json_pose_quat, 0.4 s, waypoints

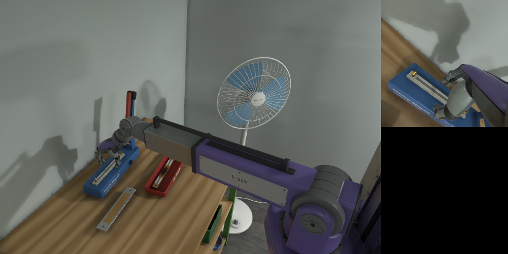R 740 -361 86, 0 1 -100, 96 -29 0, 54, tips 15 13 122, 24 82 123, 6 82 123, -9 32 78, -18 32 70. Base. Camera 385 493 860, 3 -83 -56, -100 -6 4
{"arm": {"position": [0.740, -0.361, 0.086], "rotation": [0.003, -0.804, -0.594, -0.005], "gripper": 0.054, "thumb": [0.015, 0.013, 0.122], "index": [0.024, 0.082, 0.123], "middle": [0.006, 0.082, 0.123], "ring": [-0.009, 0.032, 0.078], "little": [-0.018, 0.032, 0.070]}, "base": [0.000, 0.000, 0.000]}

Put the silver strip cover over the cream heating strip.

{"arm": {"position": [0.677, -0.222, 0.087], "rotation": [0.000, -0.805, -0.594, -0.001]}}
